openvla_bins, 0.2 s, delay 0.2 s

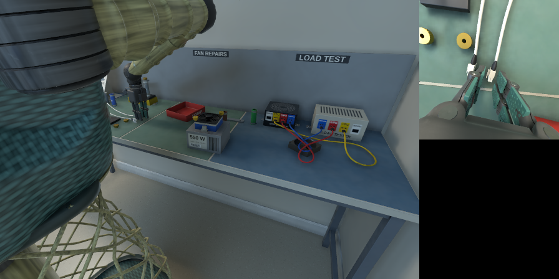R -371 -131 1111, 2 87 50, 57 -42 71, 26. Base. Camera 1318, -2 -86 -50

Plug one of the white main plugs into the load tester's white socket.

128 130 129 128 128 128 59 128 128 128
